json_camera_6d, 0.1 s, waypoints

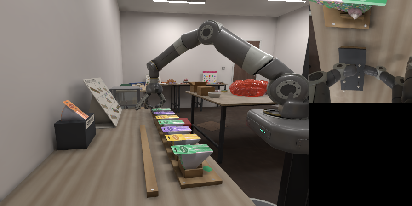R -3 36 1050, 0 98 19, -99 2 -13, 13, tips 0 -20 158, 30 118 163, 0 17 160, -30 119 162. Base. Camera 1071, -1 -98 -19
{"arm": {"position": [-0.003, 0.036, 1.050], "rotation": [0.131, 0.187, -0.973, -0.991, 0.023, -0.129], "gripper": 0.013, "thumb": [0.000, -0.020, 0.158], "index": [0.030, 0.118, 0.163], "middle": [0.000, 0.017, 0.160], "ring": [-0.030, 0.119, 0.162]}, "base": [0.000, 0.000, 0.000]}

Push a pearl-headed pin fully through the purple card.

{"arm": {"position": [-0.003, 0.043, 1.052], "rotation": [0.139, 0.180, -0.974, -0.990, 0.031, -0.135], "gripper": 0.012, "thumb": [0.000, -0.020, 0.157], "index": [0.030, 0.125, 0.157], "middle": [0.000, 0.017, 0.160], "ring": [-0.030, 0.124, 0.158]}, "base": [0.001, 0.000, 0.000]}
